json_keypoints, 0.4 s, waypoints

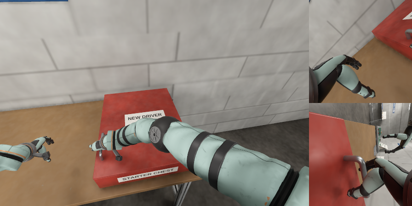R 521 167 941, 57 -3 -82, 0 100 -3, 57, tips 13 5 105, 18 74 106, 3 74 105. L 493 373 1012, 14 -3 -99, -98 -16 -13, 71, tips 12 3 105, 18 -81 105, 3 -81 105. Base. Head -11 40. Camera 79 -14 1571, 75 -15 -65, -20 -98 0
{"right": {"points": [452.3, 170.8, 1039.4, 520.9, 128.9, 942.3, 521.1, 205.6, 939.7], "thumb": [13.0, 4.5, 104.7], "index": [17.8, 73.9, 105.7], "middle": [3.5, 73.8, 105.5]}, "left": {"points": [476.5, 376.9, 1131.0, 448.7, 365.9, 1006.3, 537.4, 380.5, 1018.1], "thumb": [12.3, 2.5, 104.6], "index": [17.6, -80.9, 105.4], "middle": [3.4, -80.5, 105.2]}, "base": [0.0, 0.0, 0.000], "head": [-0.199, 0.701]}

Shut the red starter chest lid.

{"right": {"points": [421.8, 171.4, 1083.3, 489.9, 129.5, 985.9, 490.4, 206.4, 983.5], "thumb": [13.1, 4.7, 104.8], "index": [18.0, 74.6, 105.6], "middle": [3.2, 73.6, 105.5]}, "left": {"points": [476.3, 376.8, 1131.2, 448.6, 365.9, 1006.5, 537.1, 380.5, 1018.4], "thumb": [12.3, 2.4, 104.6], "index": [17.6, -81.3, 105.3], "middle": [3.4, -80.3, 105.2]}, "base": [0.1, 0.1, 0.000]}
